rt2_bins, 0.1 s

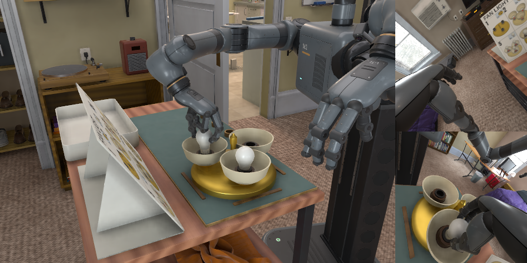R 513 180 128, 0 0 -100, -82 57 0, 40, tips 17 18 124, 26 75 124, 6 74 124, -13 42 57. L 351 572 277, 0 0 -100, -94 -35 0, 96, tips 17 13 122, 29 -106 123, 6 -107 125, -18 -107 121. Camera 630 1012 518, -11 -90 -41, -99 13 -3

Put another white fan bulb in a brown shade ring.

0 128 128 128 128 128 128 187 128 128 128 128 128 128 128 128 128 128 128 128 128 128 128 128 128 128 0 128 128 128 128 128 128 128 128 128 128 128 128
